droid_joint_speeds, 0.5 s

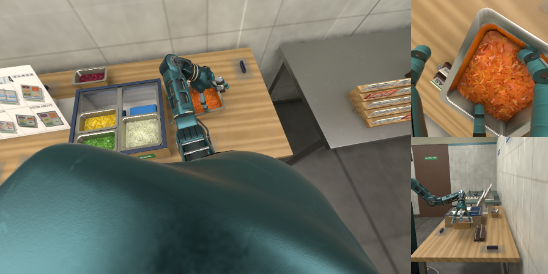R joints -46 36 72 -59 -99 -106, 521 255 139, 22 -22 -95, -69 66 -31, 135, tips 0 -84 152, 62 36 157, -63 36 157. Torso joints 710. Base. Camera 82 29 782, 35 20 -91, 49 -87 0

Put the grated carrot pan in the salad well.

[-0.18, 0.11, 0.19, 0.16, 0.23, -0.52, 0.00, 0.000, 0.000, 0.000, 0.004, 0.003, -0.005, -0.004, 0.002, -0.005, 0.000, 0.000, 0.000, 0.000]
